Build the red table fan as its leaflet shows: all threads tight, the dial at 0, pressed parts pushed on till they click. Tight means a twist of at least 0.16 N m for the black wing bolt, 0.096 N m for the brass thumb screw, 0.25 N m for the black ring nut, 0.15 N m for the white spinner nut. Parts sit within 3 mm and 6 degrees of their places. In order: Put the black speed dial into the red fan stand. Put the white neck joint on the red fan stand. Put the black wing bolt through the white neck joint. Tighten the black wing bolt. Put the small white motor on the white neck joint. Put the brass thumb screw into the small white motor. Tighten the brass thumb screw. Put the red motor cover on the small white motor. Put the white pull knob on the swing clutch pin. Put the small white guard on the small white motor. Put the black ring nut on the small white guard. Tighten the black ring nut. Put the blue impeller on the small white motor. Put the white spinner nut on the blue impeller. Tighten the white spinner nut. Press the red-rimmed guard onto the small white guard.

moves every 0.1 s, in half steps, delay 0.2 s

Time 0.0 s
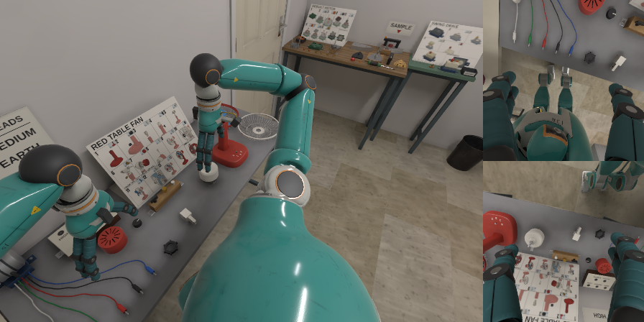C545 R483616371500600500472500404126t500425646i512574647m488574647e547584400 L434625303500600500527500596126t500575645i512426647m488426647e412578233

hold
B500499498
B500496494
B501492488
B502487482
B502483476
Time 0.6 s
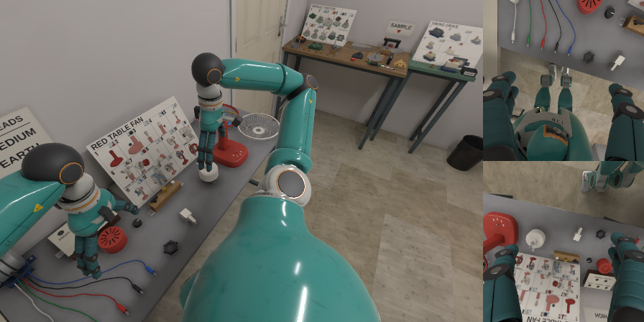C545 R486616374500600500470500405126t500425646i512574647m488574647e549584402 L435625308500600500530500595126t500575645i512426647m488426647e412578237

B502480471
B502476466
B502473461
B502471457
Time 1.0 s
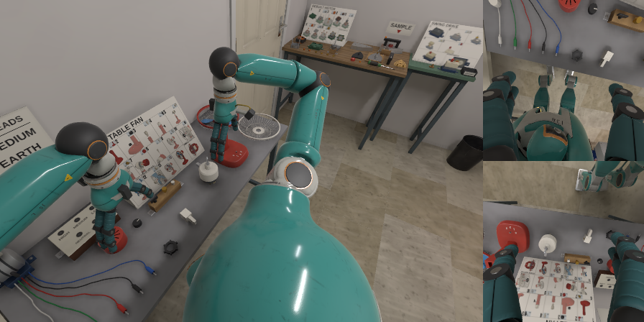C545 R499616386500600500461500408126t500425646i512574647m488574647e563584407 L441625325500600500539500592126t500575645i512426647m488426647e411578255

B502468453
B502466451
B502465449
B503464447
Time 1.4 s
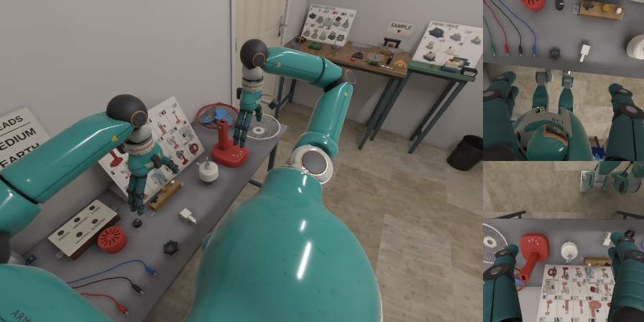C545 R517616399500600500450500414126t500425646i512574647m488574647e586584413 L452625346500600500550500587126t500575645i512426647m488426647e414578284

B503463445
B502462445
B502462446
B503463447
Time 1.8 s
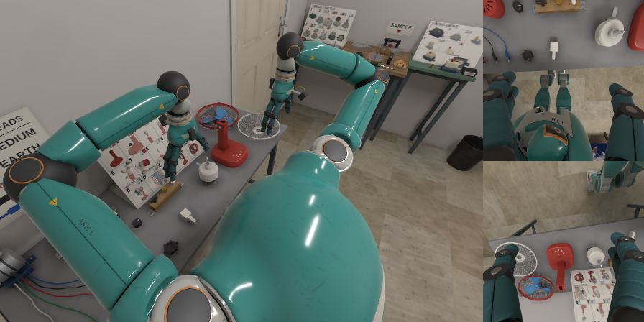C545 R543616414500600500436500423126t500425646i512574647m488574647e613584415 L470625372500600500564500577126t500575645i512426647m488426647e422578317

B503465448
B502467451
B502468454
B502471457
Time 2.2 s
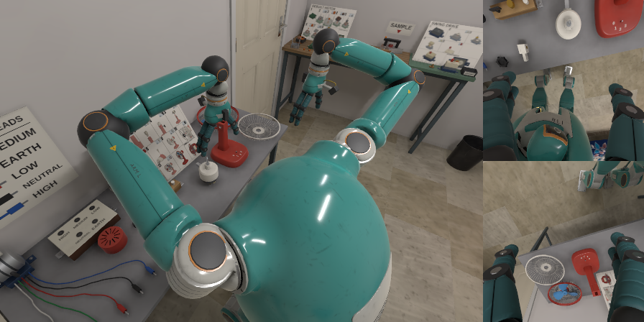C545 R570616423500600500425500434126t500425646i512574647m488574647e639584414 L492625394500600499575500566126t500575645i512426647m488426647e435578347

B502474461
B502477466
B502480471
B502484476
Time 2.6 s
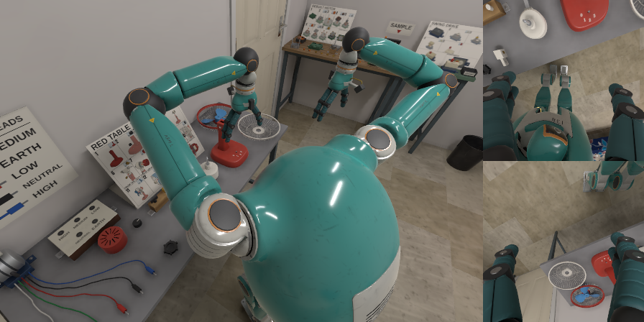C545 R591616427499600500417500444126t500425646i512574647m488574647e659584409 L510625408500600500583500556126t500575645i512426647m488426647e448578368

B501487482
B501491488
B501496494
hold
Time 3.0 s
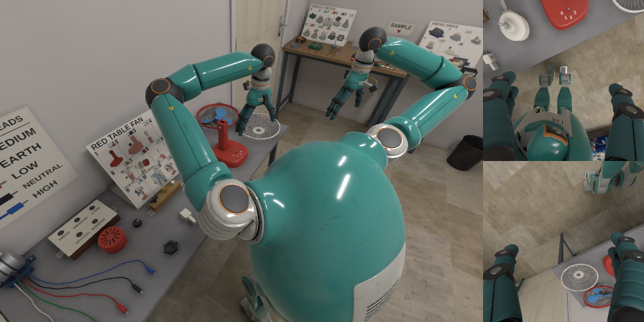C545 R602616429499600500414500449126t500425646i512574647m488574647e668584407 L520625414500600500586500551126t500575645i512426647m488426647e456578377

hold
hold
hold
hold
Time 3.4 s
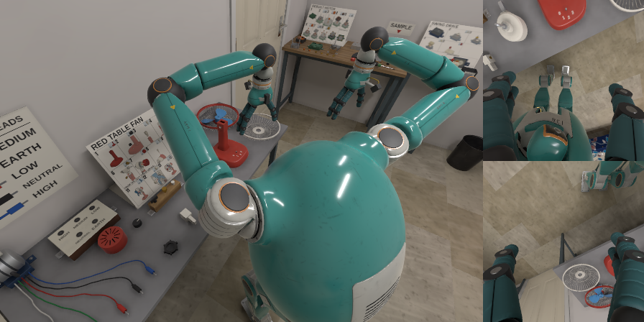C545 R602616428500600500414500449126t500425646i512574647m488574647e668584407 L520625414500600500586500551126t500575645i512426647m488426647e456578378

hold
hold
L452522476502498499500t500495500i500505500m500505500
L404546454503496498500t500488500i500512500m500512500
L383556445505492496500t500488500i500512500m500512500
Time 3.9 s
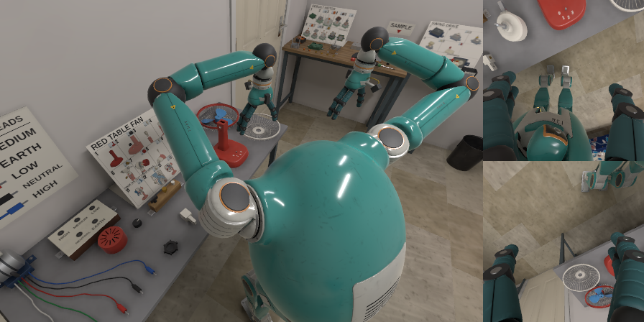C545 R602616429500600500414500449126t500425646i512574647m488574647e669584407 L519625413500600500586500551126t500575645i512426647m488426647e452580375

L384554444504486495500t500490500i500511500m500511500
L390552445502480496500t500493500i500511500m500511500
L390552445499476496500t500495500i500511500m500511500e425528384
L388554446498472494500t500495500i500511500m500511500e439520376
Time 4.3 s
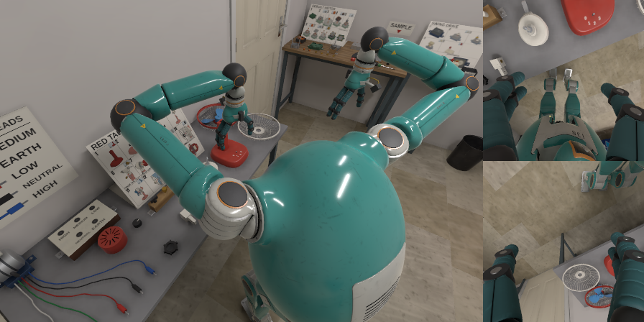C545 R602616429500600500414500449126t500425646i512574647m488574647e669584407 L491639400504600504580495560101t500560646i512442647m488442647e429589355

L385554445496466495500t500494500i500511500m500511500e451518372
L387554444498462497500t500492500i500511500m500511500
L388554446498460497500t500492500i500511500m500511500
L388552446496458498500t500491500i500510500m500510500
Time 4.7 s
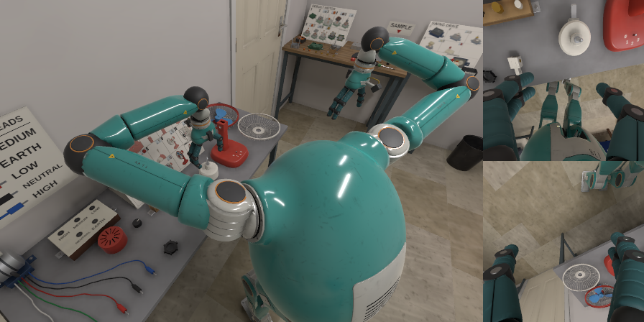C545 R602616429499600500414500449126t500425646i512574647m488574647e669584407 L469649390507600503565493576083t500554646i512454647m488454647e417593326

L387552444494458499500t500491500i500505500m500505500
L387554444496458501500t500491500i500504500m500504500
L388554446497458502500t500491500
L391552446496460505500t500498499i500504499m500504499
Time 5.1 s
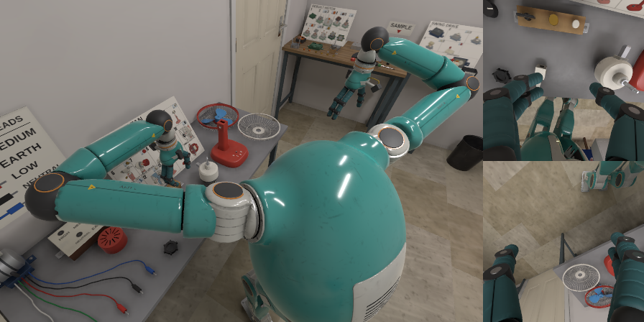C545 R602616429500600500414500449126t500425646i512574647m488574647e669584407 L444661378508600503538494592063t500544646i512464647m488464647e416594304

L396550447495464506500t500490498i500510498m500510498
L406546453495470506500t500497500i500502500m500502500
L416540457498474507500t500489498i500505499m500505499
L435532466498480507500t500501501i500495501m500495501
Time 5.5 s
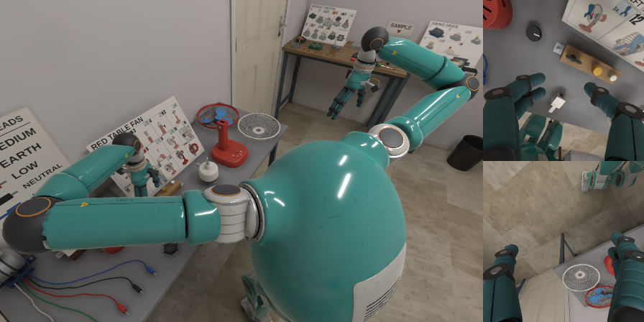C545 R602616429500600500414500449126t500425646i512574647m488574647e669584407 L421672366504600501509498600048t500535645i512470646m488470646e418593293

L452522476499486506500
L471514487500490503500
L485508493t500502500
L493502498500498503500
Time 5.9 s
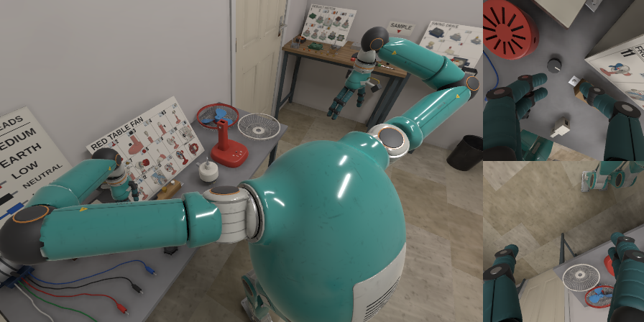C545 R602616429500600500414500449126t500425646i512574647m488574647e669584407 L407679360501600501495499600049t500534646i512467647m488467647e419594291

hold
hold
L501500502
L502506499t500497500i500503500m500503500
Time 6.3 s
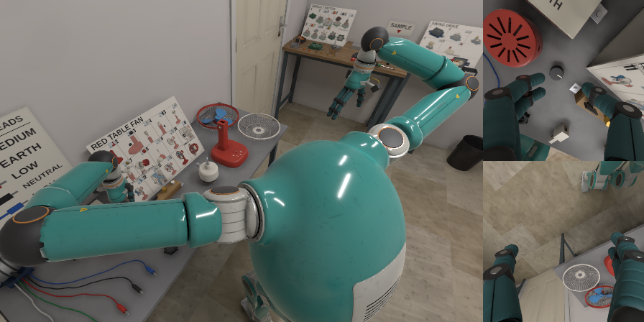C545 R602616429500600500414500449126t500425646i512574647m488574647e669584407 L406679359499600500494500600052t500535645i512466647m488466647e419594291

L507528490499504498500t500495499i500504499m500504499
L513552483499506498500t500497500i500502500m500502500
L511562485t500495499i500504499m500504499e497508510
L506558491500502500500t500501500i500500501m500500501e494514512
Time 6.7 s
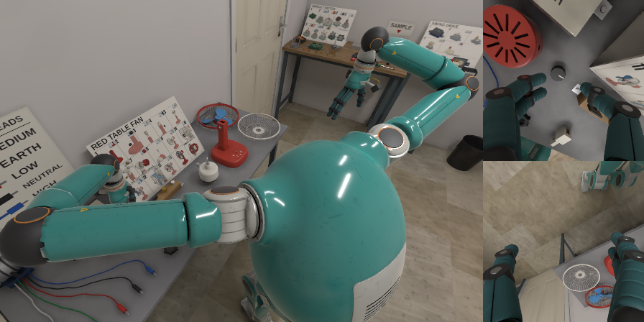C545 R602616429500600500414500449126t500425646i512574647m488574647e669584407 L407685357500600500496500600045t500531645i512469646m488469646e419595291

L500542497e495518506
L500530497t500502501e498512507
L500520500
L500512500
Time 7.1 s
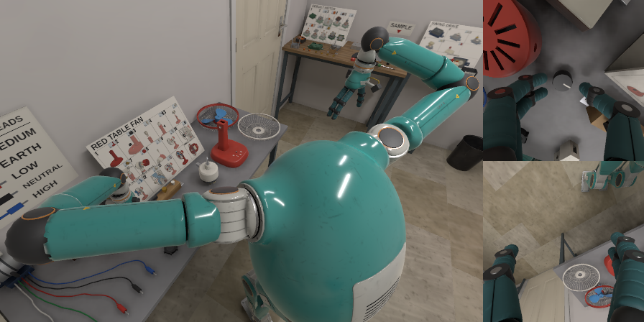C545 R602616429500600500414500449126t500425646i512574647m488574647e669584407 L408696356500600500497500600046t500532645i512469647m488469647e418598293

L500506500i500500499m500500499
hold
hold
Lt500495500i500504500m500504500
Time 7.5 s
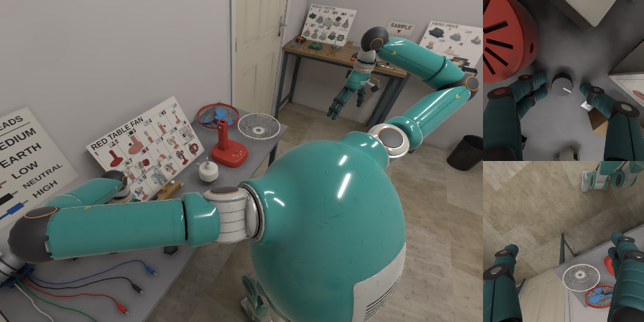C545 R602616429500600500414500449126t500425646i512574647m488574647e669584407 L408697356500600500497500600046t500532646i512469646m488469646e417599294

Lt500488499i500511500m500511500
Lt500487499i500511500m500511500
Lt500492500i500511500m500511500
Lt500494498i500504499m500504499
Lt500484494i500511496m500510496
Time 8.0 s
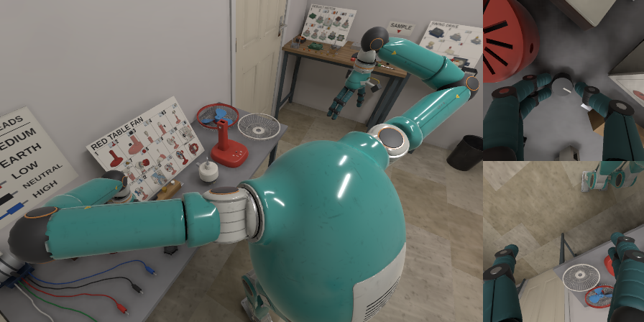C545 R602616429500600500414500449126t500425646i512574647m488574647e669584407 L408697356500600500497500600026t500521645i512478647m488479647e417599294

Lt500474487i500518492m500517493
Lt500474488i500520492m500518493
L500498500t500474487i500522491m500520492
L500488500t500477489i500521492m500518493
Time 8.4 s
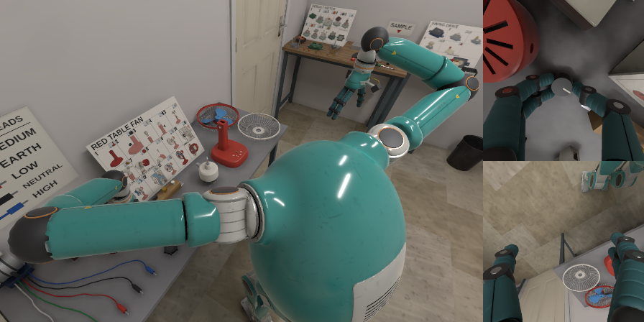C545 R602616429500600500414500449126t500425646i512574647m488574647e669584407 L408697356500600500497500600022t500519644i512479646m488480646e417599294

L500476500t500482493i500516495m500514496
L500466500
L500460500
L500458500m500514495
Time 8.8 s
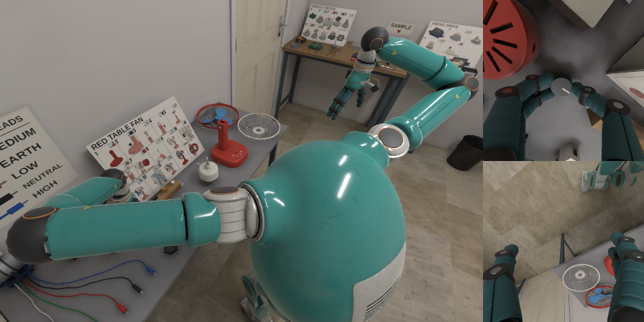C545 R602616429500600500414500449126t500425646i512574647m488574647e669584407 L408692356500600500497500600022t500519644i512479646m488480646e418597292

L500460500
L500476500
hold
hold
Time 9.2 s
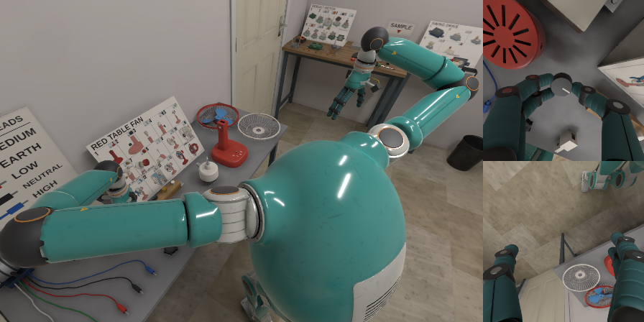C545 R602616429500600500414500449126t500425646i512574647m488574647e669584407 L408685356500600500497500600022t500519645i512479646m488480646e419593290

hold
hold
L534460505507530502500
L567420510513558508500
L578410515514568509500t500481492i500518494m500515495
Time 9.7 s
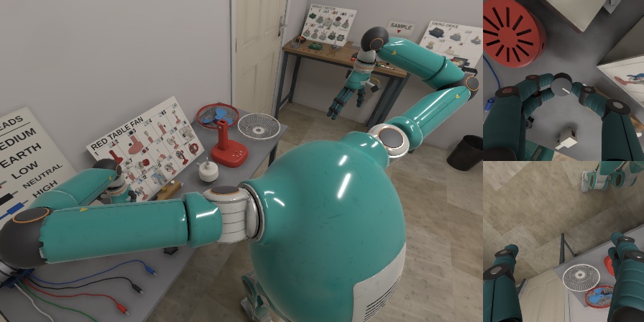C545 R602616429500600500414500449126t500425646i512574647m488574647e669584407 L411681357500600502506498600022t500519645i512479646m488480646e420592288

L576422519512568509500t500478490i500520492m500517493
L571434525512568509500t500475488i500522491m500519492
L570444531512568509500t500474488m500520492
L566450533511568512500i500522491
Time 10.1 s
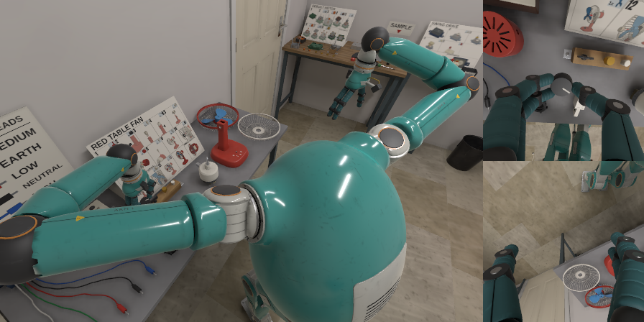C545 R602616429500600500414500449126t500425646i512574647m488574647e669584407 L429662361495599515561491579022t500519644i512479646m488481646e425585281

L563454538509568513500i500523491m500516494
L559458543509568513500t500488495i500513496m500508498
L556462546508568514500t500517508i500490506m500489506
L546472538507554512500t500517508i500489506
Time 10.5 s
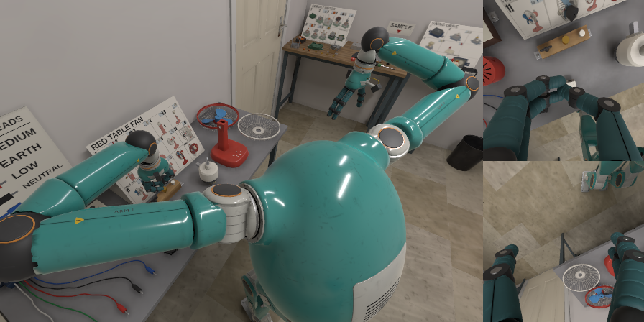C545 R602616429500600500414500449126t500425646i512574647m488574647e669584407 L442653369495597524590494543000t500500637i512495641m488494641e424585284

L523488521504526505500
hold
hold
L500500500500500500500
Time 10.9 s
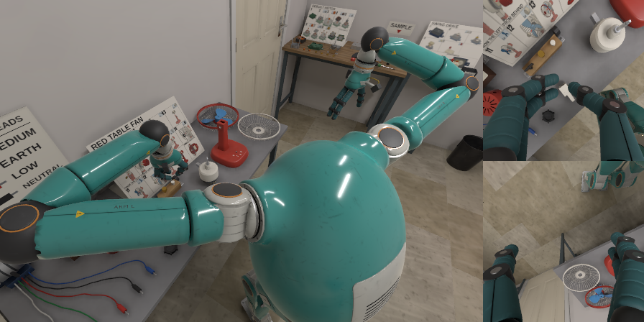C545 R602616429500600500414500449126t500425646i512574647m488574647e669584407 L448649374496596528598498519015t500517645i512485646m488484646e421586289

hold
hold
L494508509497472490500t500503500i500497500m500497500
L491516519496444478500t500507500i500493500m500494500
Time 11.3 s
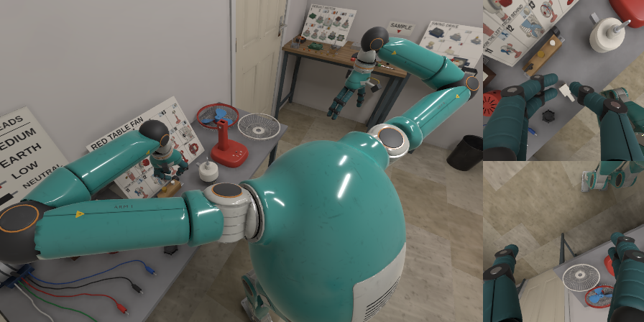C545 R602616429500600500414500449126t500425646i512574647m488574647e669584407 L448649374496596528598498519016t500517645i512484647m488484647e421586289

L489520523494434475500t500506500i500494500m500494500
L488520521493434478500
L488520521492434479500
L489520523492432479500
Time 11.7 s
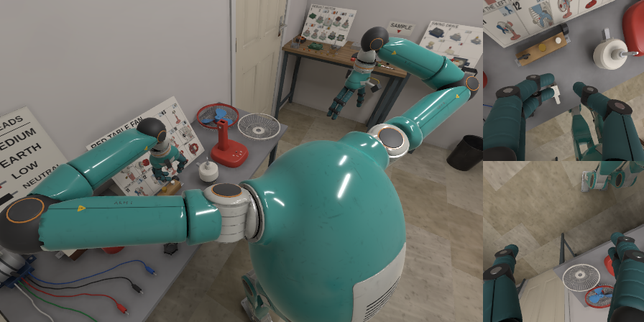C545 R602616429500600500414500449126t500425646i512574647m488574647e669584407 L446653379501597523578485561028t500523645i512478647m488478647e419590296

L489520523493432480500
L489520523491434482500
L491520522490434483500e494508532
L490520520489432485500e495508531
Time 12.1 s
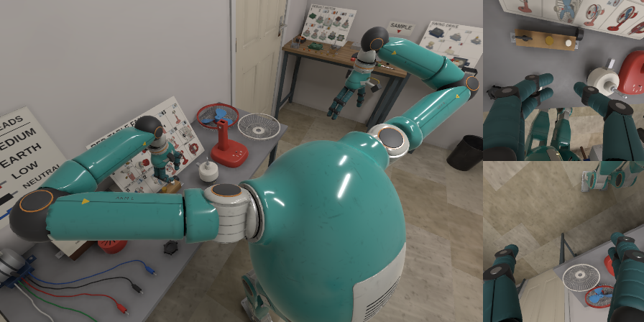C545 R602616429500600500414500449126t500425646i512574647m488574647e669584407 L443658383506598518535481592029t500523645i512478647m488478647e416594302

L489518523489432485500
L489520523488432487500
L489518523489432488500
L489518523487432489500
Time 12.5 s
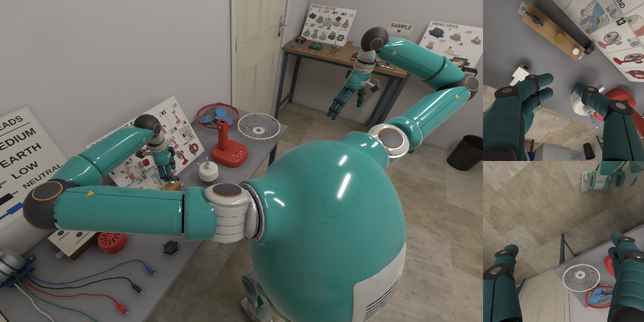C545 R602616429500600500414500449126t500425646i512574647m488574647e669584407 L441662389509599512476491597029t500523645i512478647m488477647e415597309

L490520520487432489500
L491520522486432491500
L489520523484432492500
L489518523485432493500e502504533
